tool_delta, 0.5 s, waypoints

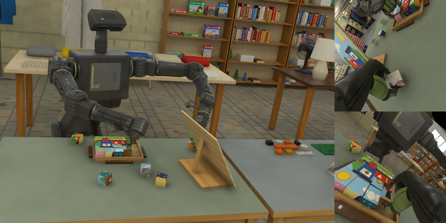R -103 690 1471, -6 96 28, -22 -29 93, 34, tips 14 13 125, 15 80 126, 7 43 72, -10 40 63, -22 40 57. L 222 701 1606, 18 98 -10, 54 -1 84, 22, tips 15 -21 124, 15 -72 125, 6 -43 71, -10 -40 63, -21 -40 57. Base. Camera 742, 4 33 94, 99 -11 0

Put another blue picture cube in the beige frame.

R500522506498500500501t501500500i500501500m499500502r500500503l501499501 L529498493501476501485t500495499i500504499m500500500r500500500l500500501 B500500500
